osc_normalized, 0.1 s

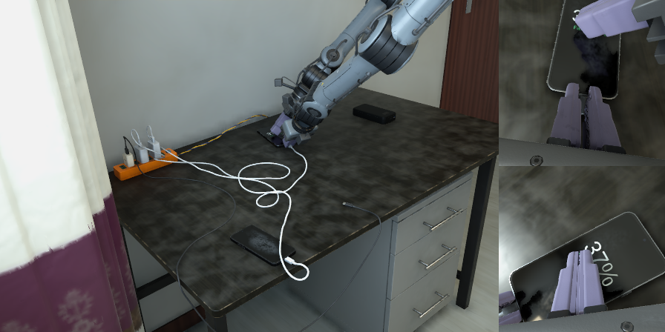R 524 -246 777, 61 15 -77, 23 -97 -1, 0. L 476 -169 770, 36 -60 -72, -86 -52 0, 10. Base. Camera 372 1197 1380, 15 -88 -45, -99 -14 -7

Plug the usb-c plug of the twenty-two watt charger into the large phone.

[0.009, -0.002, 0.025, 0.004, -0.008, -0.004, 0.89, 0.003, -0.002, 0.003, 0.000, 0.000, 0.000, 0.37, 0.000, 0.000, 0.000]
